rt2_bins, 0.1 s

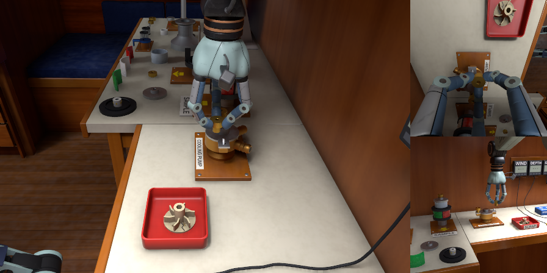R 567 -72 123, -1 0 -100, -76 65 1, 20, tips 0 -18 146, 15 9 146, -16 9 146. Camera 436 -530 410, 19 80 -56, 98 -22 2

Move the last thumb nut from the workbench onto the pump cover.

0 132 128 124 129 128 148 246 128 128 128 128 128 128 128 128 128
